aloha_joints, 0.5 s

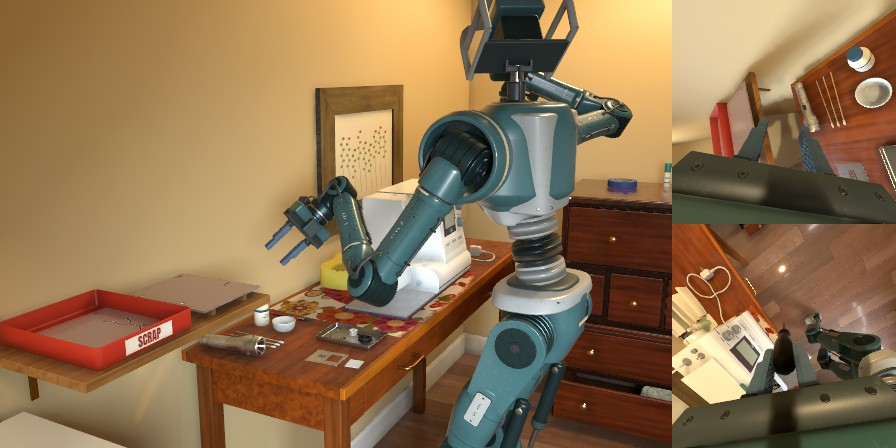R joints 79 111 -45 124 -66 115 -57, 213 -450 1185, 0 0 -100, -97 24 0, 25. L joints 28 16 -33 110 -24 -115 -22, 497 258 980, 46 61 -64, -38 -52 -77, 43. Torso joints 450. Base. Camera -517 1449 1382, 57 -80 -21, -82 -58 -2
[0.485, 0.280, -0.573, 1.926, -0.423, -2.009, -0.380, 0.39, 1.370, 1.945, -0.789, 2.164, -1.148, 2.012, -0.988, 0.23, 0.450, 0.000, 0.000, 0.000]

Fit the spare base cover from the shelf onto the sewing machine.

[0.457, 0.173, -0.462, 1.700, -0.860, -1.893, -0.390, 0.33, 1.370, 1.945, -0.788, 2.164, -1.148, 2.013, -0.988, 0.00, 0.450, 0.000, 0.000, 0.000]
